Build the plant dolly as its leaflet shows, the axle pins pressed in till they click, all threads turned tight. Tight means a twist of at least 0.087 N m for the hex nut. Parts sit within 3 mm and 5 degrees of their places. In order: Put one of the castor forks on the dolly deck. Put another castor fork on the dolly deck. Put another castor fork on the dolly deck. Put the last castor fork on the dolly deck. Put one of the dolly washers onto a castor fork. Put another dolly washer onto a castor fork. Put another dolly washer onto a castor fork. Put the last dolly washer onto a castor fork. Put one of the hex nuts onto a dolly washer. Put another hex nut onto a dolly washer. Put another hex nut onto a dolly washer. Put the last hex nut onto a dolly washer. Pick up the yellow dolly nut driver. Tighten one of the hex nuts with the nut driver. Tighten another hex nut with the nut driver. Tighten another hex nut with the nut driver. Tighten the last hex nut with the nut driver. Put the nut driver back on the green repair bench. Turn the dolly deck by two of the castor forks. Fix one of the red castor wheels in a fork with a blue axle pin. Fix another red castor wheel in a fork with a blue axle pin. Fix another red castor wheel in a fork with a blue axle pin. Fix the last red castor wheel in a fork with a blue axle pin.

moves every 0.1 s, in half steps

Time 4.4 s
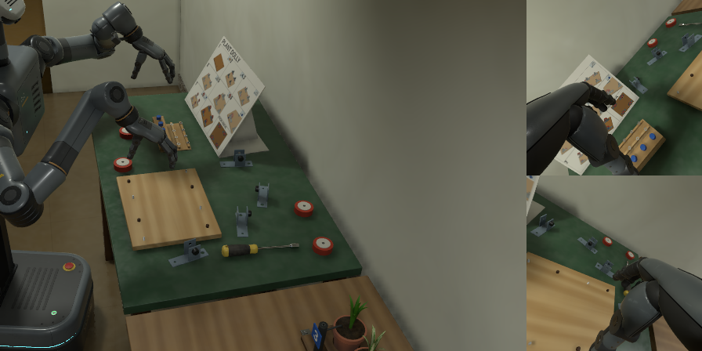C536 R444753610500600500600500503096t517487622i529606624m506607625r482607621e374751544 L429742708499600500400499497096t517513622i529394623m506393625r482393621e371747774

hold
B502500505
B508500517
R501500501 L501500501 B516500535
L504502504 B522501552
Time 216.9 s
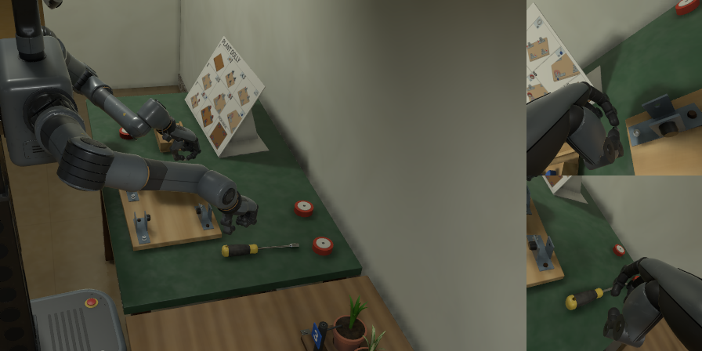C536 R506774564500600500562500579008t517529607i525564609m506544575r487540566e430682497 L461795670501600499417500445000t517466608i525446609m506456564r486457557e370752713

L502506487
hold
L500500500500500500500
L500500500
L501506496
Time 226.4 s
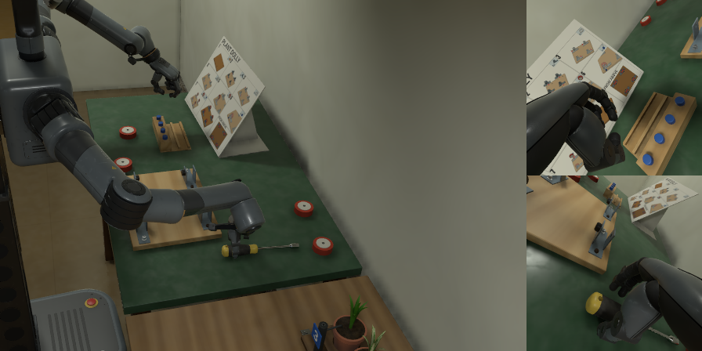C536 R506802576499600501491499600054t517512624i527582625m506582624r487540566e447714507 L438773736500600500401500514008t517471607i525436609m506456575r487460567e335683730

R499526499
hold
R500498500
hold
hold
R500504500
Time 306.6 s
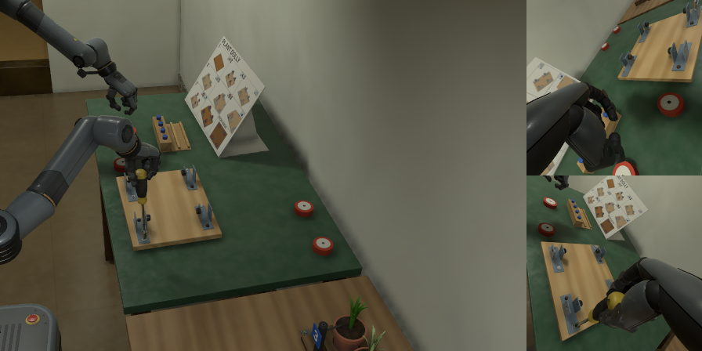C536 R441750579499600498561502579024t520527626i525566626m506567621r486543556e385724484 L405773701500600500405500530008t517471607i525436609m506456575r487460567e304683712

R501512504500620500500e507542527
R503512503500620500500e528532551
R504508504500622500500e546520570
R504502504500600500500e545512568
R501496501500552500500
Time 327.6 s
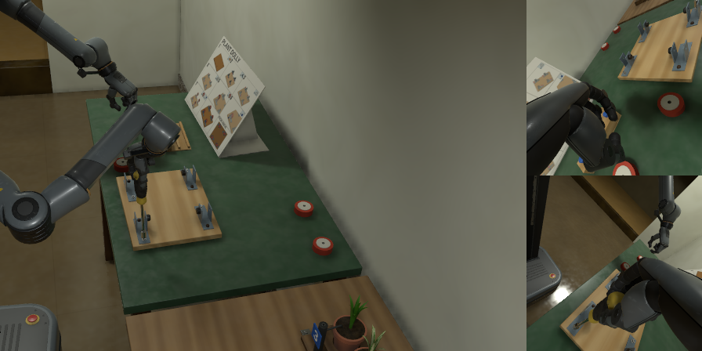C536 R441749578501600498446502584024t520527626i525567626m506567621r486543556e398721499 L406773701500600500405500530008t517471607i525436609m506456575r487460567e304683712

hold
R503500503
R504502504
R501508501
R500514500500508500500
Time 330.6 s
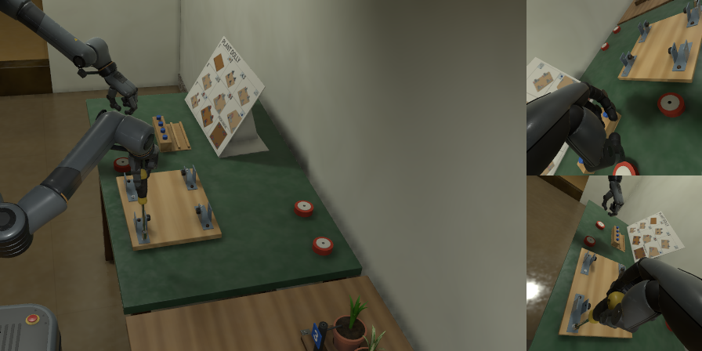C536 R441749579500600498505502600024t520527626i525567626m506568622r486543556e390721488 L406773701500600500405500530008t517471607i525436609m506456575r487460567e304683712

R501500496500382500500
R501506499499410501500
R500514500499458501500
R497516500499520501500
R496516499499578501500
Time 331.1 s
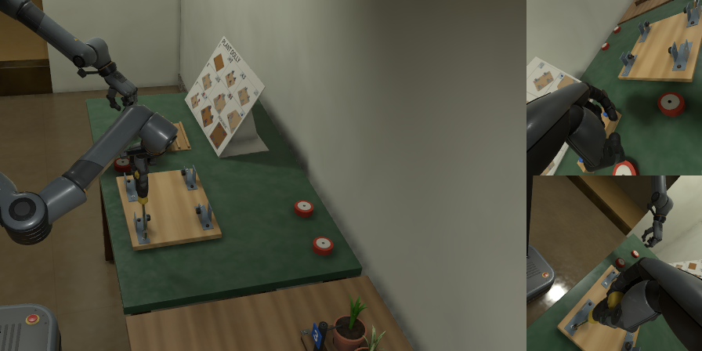C536 R441750579501600498461502592024t520527626i525567626m506567621r486543556e397721497 L405773701500600500405500530008t517471607i525436609m506456575r487460567e304683712

R497516497499610501500
R497518500499618501500
R499518504500616500500
R500518506501614501500e470514476
R500518506501616501500e487528498
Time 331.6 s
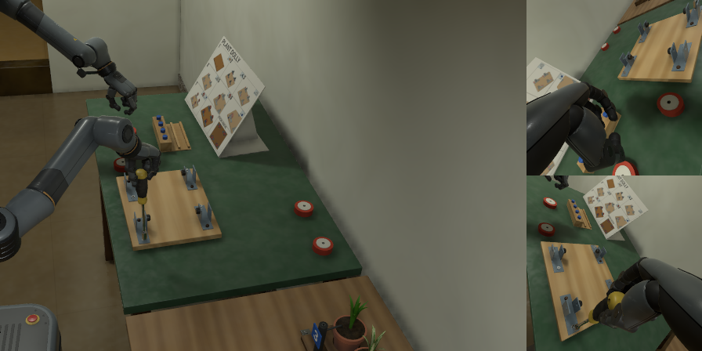C536 R441750579500600498552502585024t520527626i525566626m506567621r486543556e386721484 L405773701500600500405500530008t517471607i525436609m506456575r487460567e304683712

R503518506500620500500e510538527
R504516504500622500500t502545479m500487497
R506514503501622501500
R506508503500600500500
R501500501499554499500t509543481m500484495
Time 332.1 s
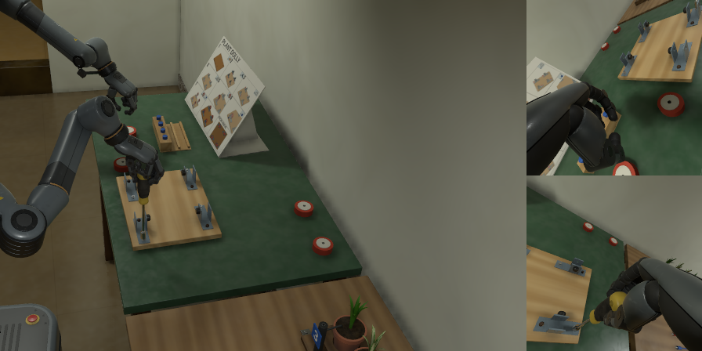C536 R442750581498600500600502498023t513529625i525567626m506570623r486543556e393730498 L406773701500600500405500530008t517471607i525436609m506456575r487460567e304683712

R497492500499494499500
R494494497500434500500
R493496493500396503500t511542481i498475491m500483494
R493498493499382501500
R497498494500382500500
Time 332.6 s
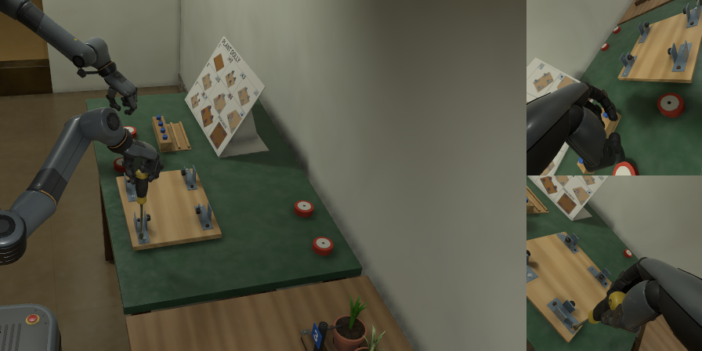C536 R441749580499600497577503563023t517528625i525567626m506569623r486543556e387726487 L406773700500600500405500530008t517471607i525436609m506456575r487460567e304683712

R500498497501384501500
R500498497501386501500
R501498496501386501500
R503498494501384501500
R501500496501382501500
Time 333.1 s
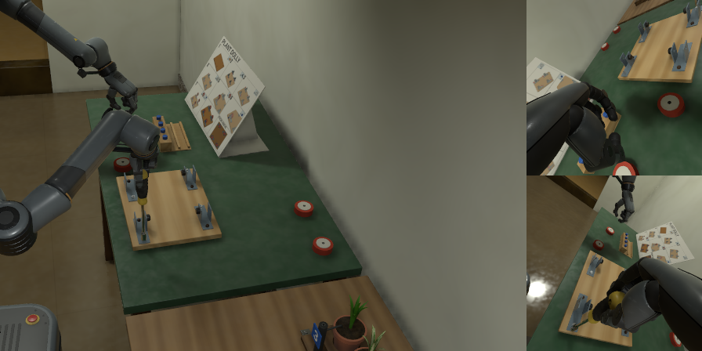C536 R441749578501600497493503600023t518528625i525567626m506569623r486543556e391721489 L406773700500600500405500530008t517471607i525436609m506456575r487460567e304683712

R501500499500394503500t509543480
R499500501500438503500
hold
hold
Rt504542481
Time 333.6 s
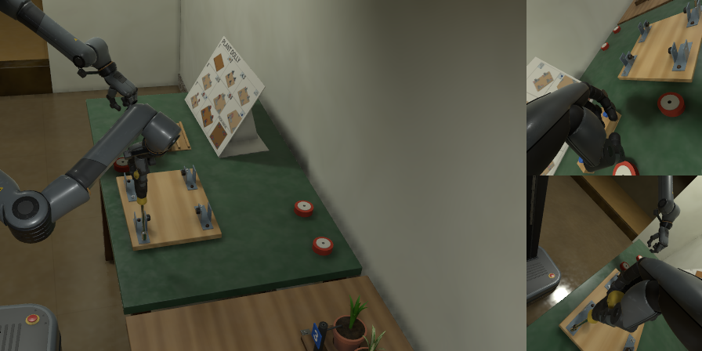C536 R441749578501600498446502584023t522528625i525568626m506568623r486543556e398721499 L406773701500600500405500530008t517471607i525436609m506456575r487460567e304683712

hold
R501500501
hold
R500496500
R500496500
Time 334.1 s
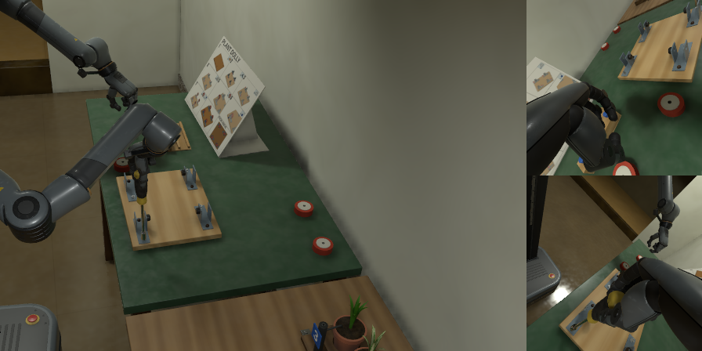C536 R441749578500600498446502584023t521528625i525568626m506568623r486543556e398721499 L406773701500600500405500530008t517471607i525436609m506456575r487460567e304683712

R501498507
R503504514
R503512511
R501516504500510500500
R501514499500554500500
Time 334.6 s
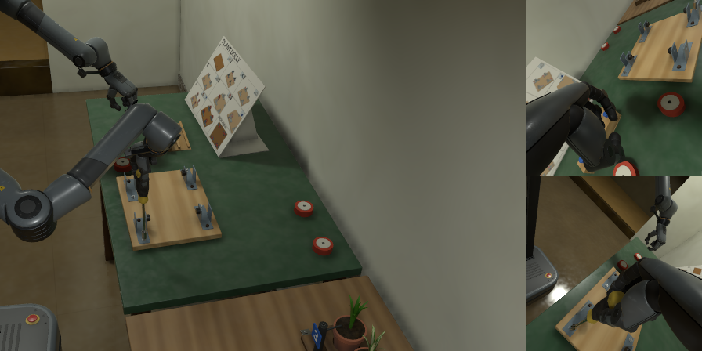C536 R442750581500600498449502586023t521528625i525568626m506568623r486543556e398721500 L406773701500600500405500530008t517471607i525436609m506456575r487460567e304683712

R504514496500598500500t504542481m500484493
R504514493500616500500
R503514494500620500500
R503514497500618500500
R503512497500616500500
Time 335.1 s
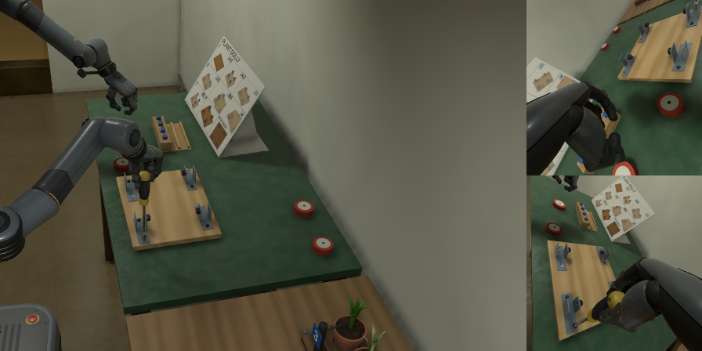C536 R443751580498600498554503584023t520528625i525568626m506568623r486543556e387722485 L406773701500600500405500530008t517471607i525436609m506456575r487460567e304683712

R501506496501618499500
R500504497500620497500
R499502496500622497500
R501498496500614497500
R501500501500490500500t512542481i498476491m500481492
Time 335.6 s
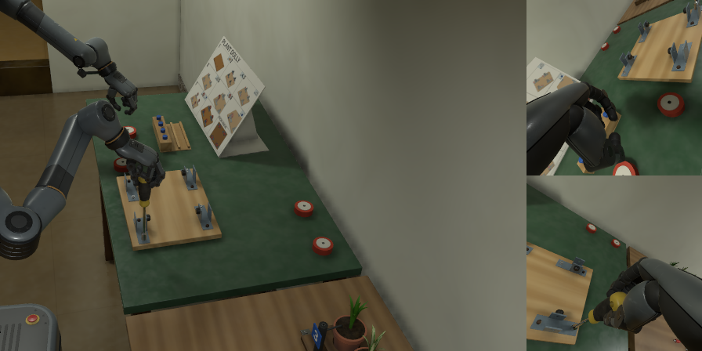C536 R443751579499600500600501503023t513529625i525567626m506570623r486543556e392729494 L406773701500600500405500530008t517471607i525436609m506456575r487460567e304683712

hold
hold
hold
hold
R504502504500510500500
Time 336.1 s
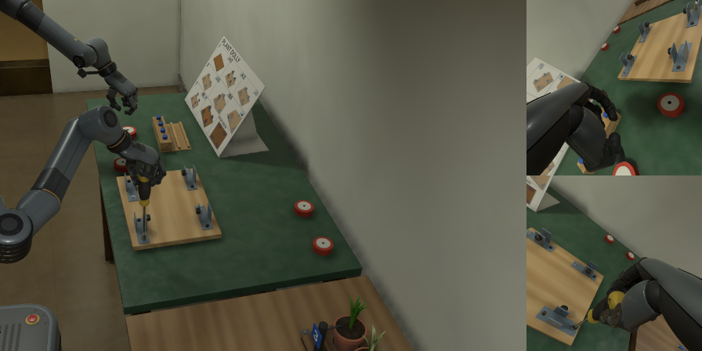C536 R443751579498600500596502527023t519528625i525568626m506568623r486543556e389727490 L406773701500600500405500530008t517471607i525436609m506456575r487460567e304683712

R504502501499520499500
R501502499499522499500
R501502499500520500500
Rt510542481
hold
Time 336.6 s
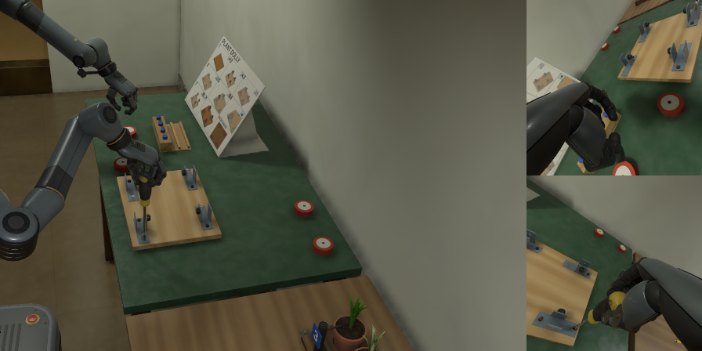C536 R443751580498600500599502513023t516528625i525567626m506569623r486543556e391728493 L406773701500600500405500530008t517471607i525436609m506456575r487460567e304683712

hold
Rt512542481
R501502499500498500500
R501502501500474500500
R501500501500454500500
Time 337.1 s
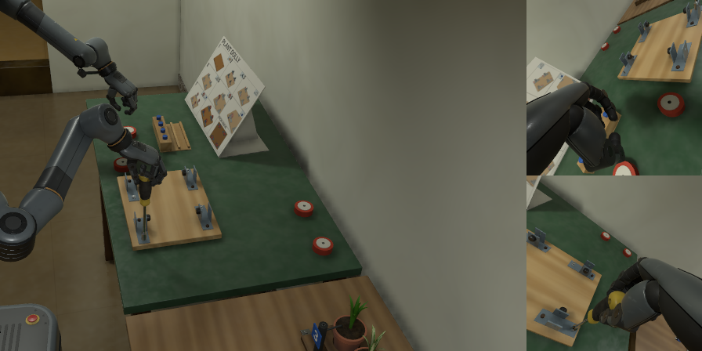C536 R443751580498600499596502526023t521528625i525568626m506568623r486543556e390728492 L406773701500600500405500530008t517471607i525436609m506456575r487460567e304683712

R500500500500464500500
R500498500
R500490500
R501484501t503542481i498474491
R501482501
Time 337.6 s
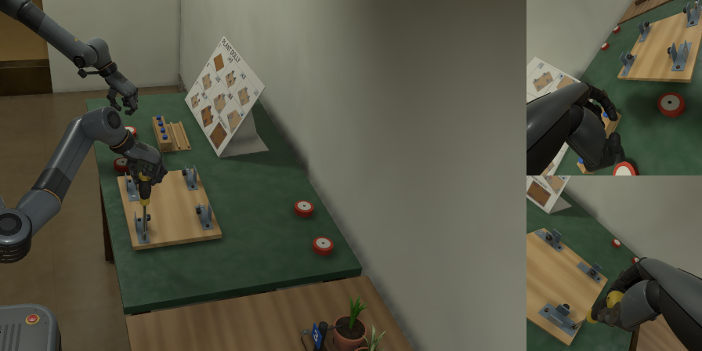C536 R443751580497600499593503537023t524528625i525568626m506567623r486543556e389726489 L406773701500600500405500530008t517471607i525436609m506456575r487460567e304683712

R499484501
hold
hold
Rt502542482m500484492
R499494501500498500500
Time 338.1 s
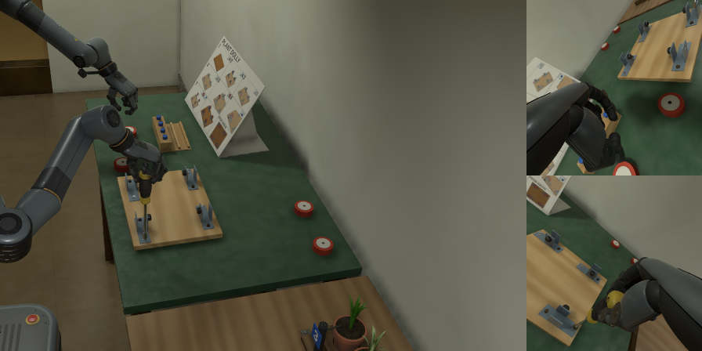C536 R444749580499600500593501537023t523528625i525568626m506567623r486543556e389726489 L406773701500600500405500530008t517471607i525436609m506456575r487460567e304683712

R499502501500490500500
R499514499500486500500
hold
R500506497
R501500499
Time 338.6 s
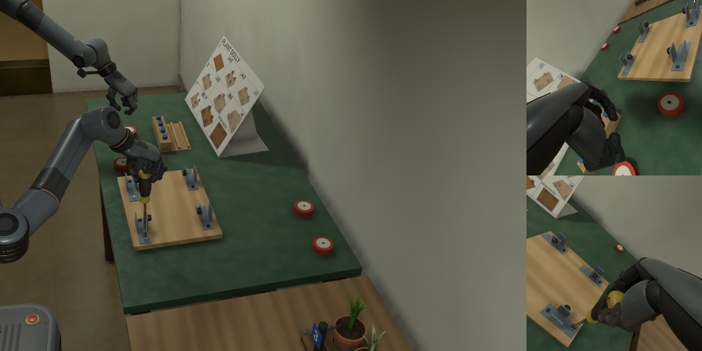C536 R443750580499600500590501543023t523528625i525568626m506567622r486543556e388726488 L406773701500600500405500530008t517471607i525436609m506456575r487460567e304683712

R500496500t501542482i498475491m500483492e503490497
hold
hold
hold
hold
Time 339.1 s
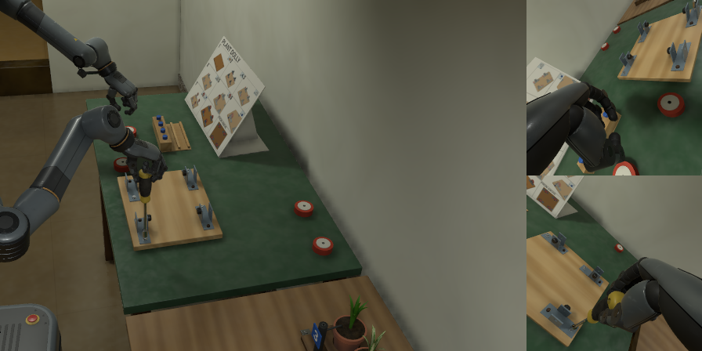C536 R443749580499600499590501543023t520528625i525568626m506568623r486543556e389724488 L406773701500600500405500530008t517471607i525436609m506456575r487460567e304683712

hold
R500480500
R500458500
R500438500
R499430499
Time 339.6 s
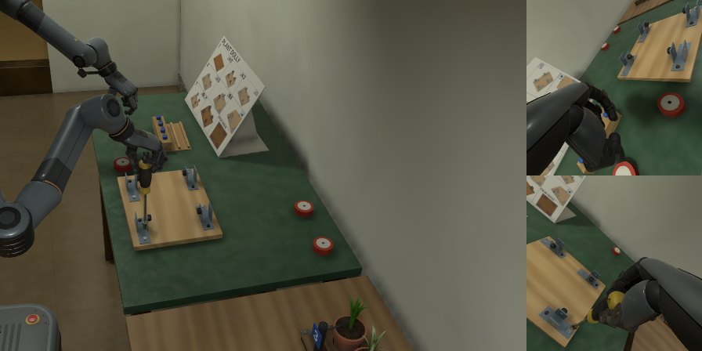C536 R444739580499600499590501543024t520528625i525568626m506568623r486543556e390722489 L406773701500600500405500530008t517471607i525436609m506456575r487460567e304683712

R499438499
R499456501
R500478500
R500492500
hold
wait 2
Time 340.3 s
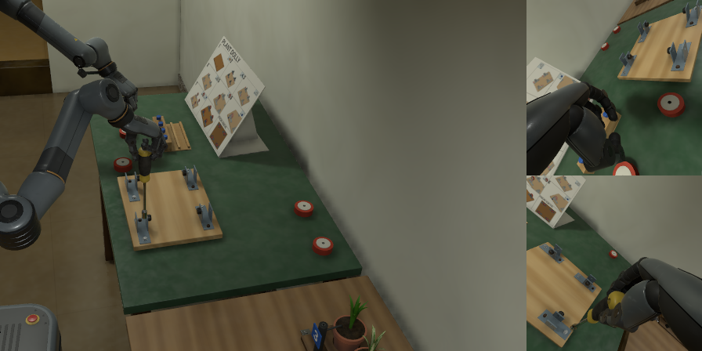C536 R444732580499600499590502543024t520528625i525568626m506568623r486543556e393718490 L406773701500600500405500530008t517471607i525436609m506456575r487460567e304683712

Rm500482491
hold
R499498499
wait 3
B502500504
B510500516
B520501534
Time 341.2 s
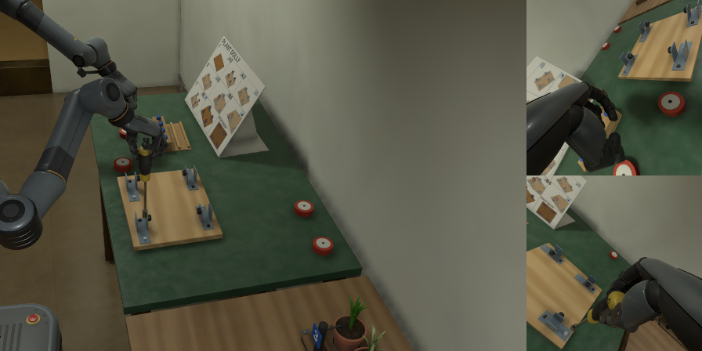C536 R444731581499600499590501544024t520528625i525568626m506568622r486543556e396718492 L405773701500600500405500530008t517471607i525436609m506456575r487460567e304683712

R506502506 L503504503 B529501552
R507504510499498501500 L504506507 B535502562
L501504507 B538502566
R499498504 B537502565
B534502559
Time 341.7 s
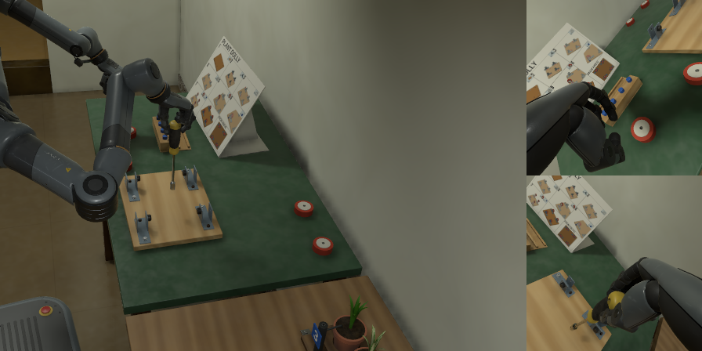C536 R459732620498600499577502564024t520528625i525568626m506568622r486543556e431718520 L394773728500600500400500507008t517471607i525436609m506456575r487460567e293683714

Rt504541482m500481490 B528502548
B519501532
R499498496 L499498496 B509501513
R497496491 L500496494
hold
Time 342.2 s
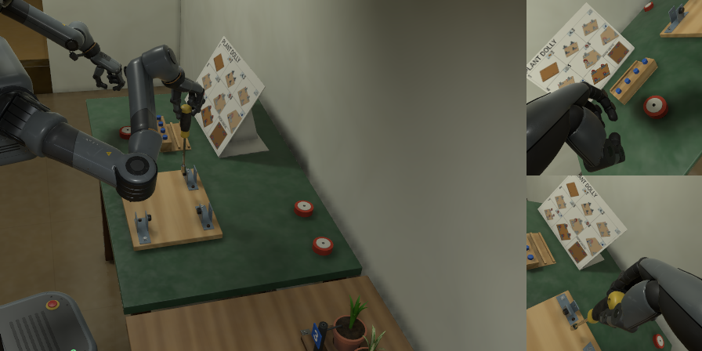C536 R463732638499600498570502572024t520527625i525567626m506568622r486543556e446718536 L387774739500600500400500497008t517471607i525436609m506456575r487460567e287683715

hold
hold
hold
R507500496500488500500 B500500500
R513498482500476500500
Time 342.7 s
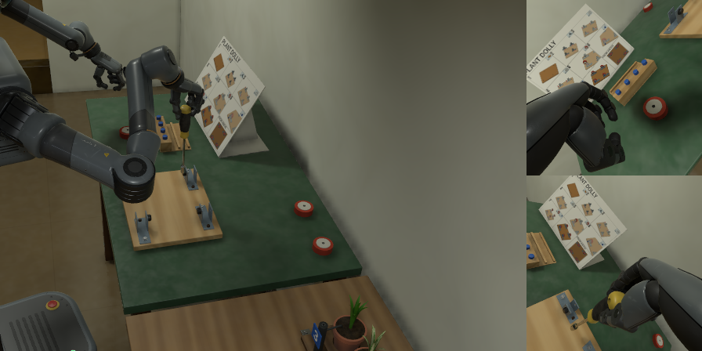C536 R463732637499600499569502572024t520527625i525567626m506568622r486543556e445718535 L387773739500600500400500497008t517471607i525436609m506456575r487460567e288683715

R523498469501462499500
R533498462501448499500
R538500459501440499500
R540500458501436499500
R540502458501432499500
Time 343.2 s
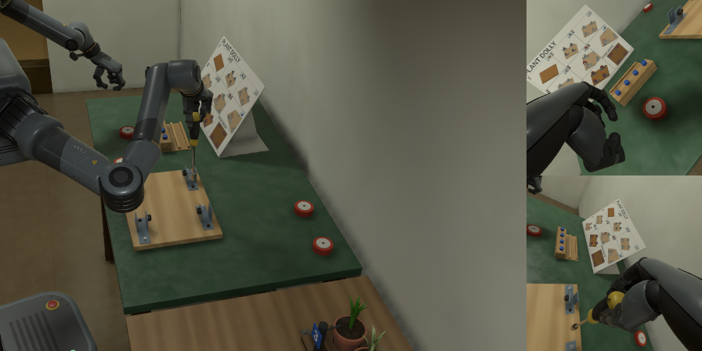C536 R472732627500600500526500597024t520527625i525567626m506568622r486543556e441717525 L387773738500600500400500497008t517471607i525436609m506456575r487460567e288683715

R537508461501432499500
R527526470501432499500
R516540482501434499500
R509546492500438500500
R504544496500446500500
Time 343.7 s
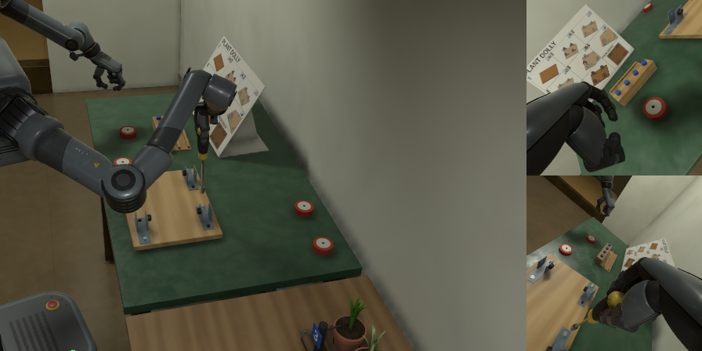C536 R478738620500600502471498596024t520527625i525567626m506568622r486543556e442720529 L387773738500600500400500497008t517471607i525436609m506456575r487460567e288683715

R501534499500460500500
R500524497500474500500
R500510497501488499500
R500502500500496500500
hold
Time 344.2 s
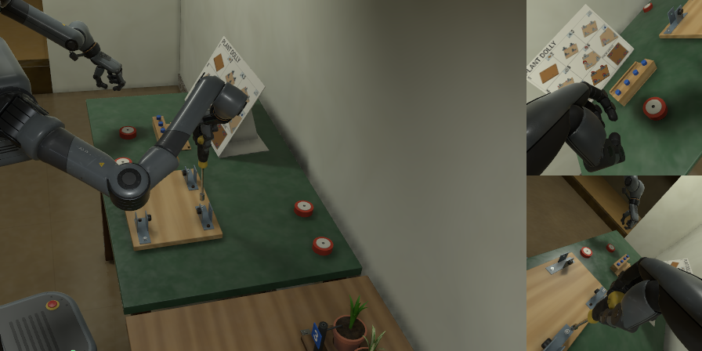C536 R479745620500600502446498584024t520527625i525567626m506568622r486543556e443722534 L387773738500600500400500497008t517471607i525436609m506456575r487460567e288683715

R500500500
hold
R500502497
R501506496
R501508496
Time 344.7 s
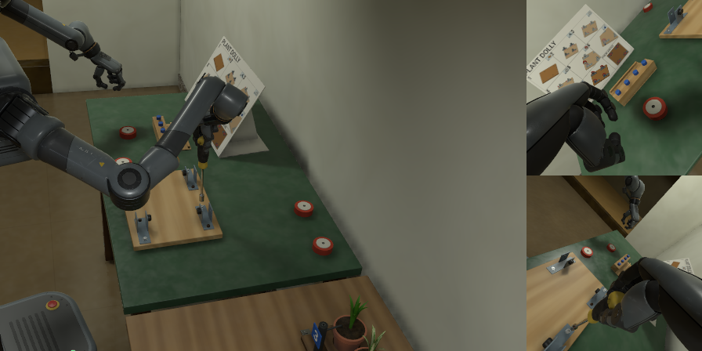C536 R479746620499600502446498584024t520527625i525567626m506568622r486543556e443722533 L387773738500600500400500497008t517471607i525436609m506456575r487460567e288683715

R501508496
R501506496499500501500
R500506497
R499506499
R500506500
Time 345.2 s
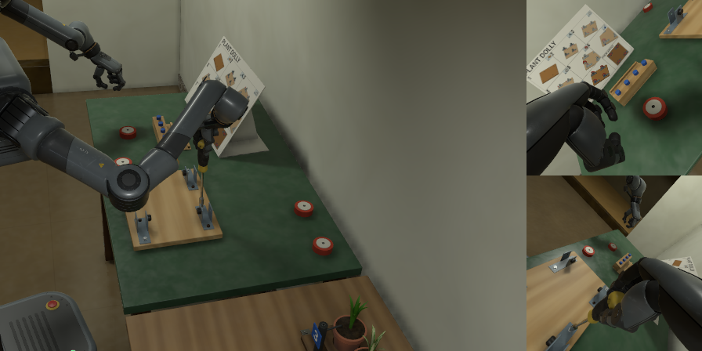C536 R479748619499600501446498584024t520527625i525567626m506568622r486543556e443723533 L387773738500600500400500497008t517471607i525436609m506456575r487460567e288683715

R500504500
R500504500
R500504500
R500506500
R499506499
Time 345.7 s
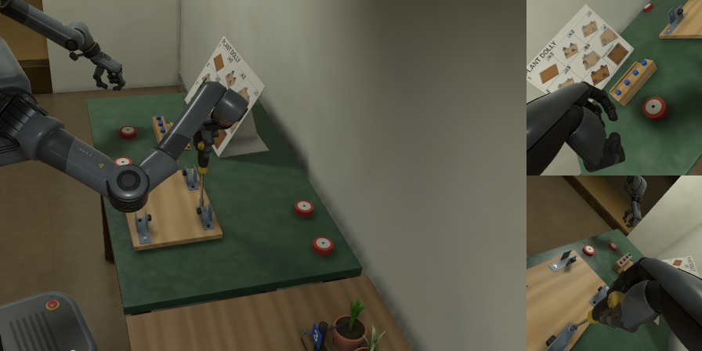C536 R479749619499600501446498584024t520527625i525567626m506568622r486543556e443724533 L387773738500600500400500497008t517471607i525436609m506456575r487460567e288683715

R500498500
hold
hold
hold
hold
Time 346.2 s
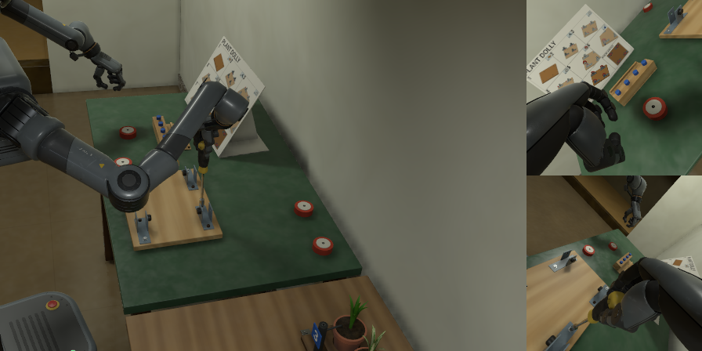C536 R479749619499600501446498584024t520527625i525567626m506568622r486543556e443723533 L387773738500600500400500497008t517471607i525436609m506456575r487460567e288683715

R499500499
R499498499
R501496499
R500494497t503541483i498476492
R499496493
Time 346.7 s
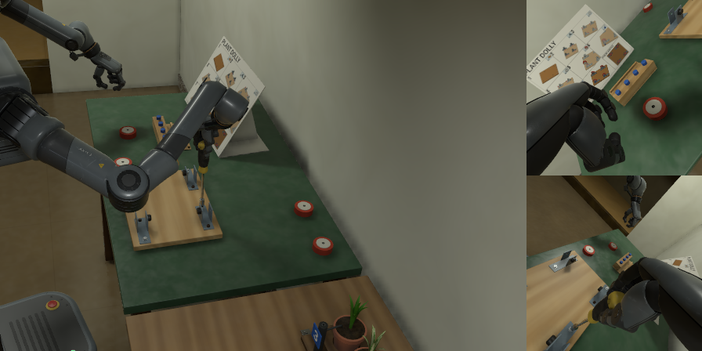C536 R479749618499600501446498584024t520527625i525567626m506568622r486543556e443723533 L387773738500600500400500497008t517471607i525436609m506456575r487460567e288683715

R499502490
R500510494
R499512499500518500500
R497510500497564500500
R496510499497602500500
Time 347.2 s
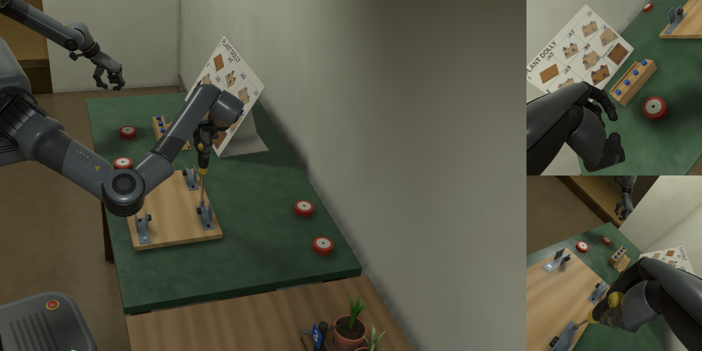C536 R479749618499600501464499593024t518527625i525567626m506568622r486543556e440724527 L387773738500600500400500497008t517471607i525436609m506456575r487460567e288683715

R494510500500616500500
R494510503500616500500t506542482e459524453
R496510504500614500500e472540483
R497510506500616500500e490534507
R499510507500618500500e510530535
